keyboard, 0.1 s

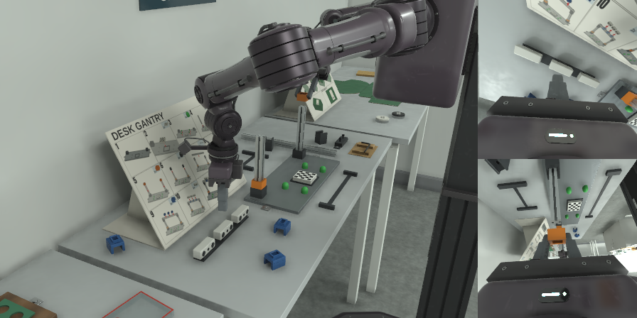R 218 387 1480, -31 73 -61, 89 0 -46, 31. L -28 526 970, 1 100 0, 13 0 99, 0. Base. Camera 1399, 1 39 92, 100 -2 0

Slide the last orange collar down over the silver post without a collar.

R> f6 x31
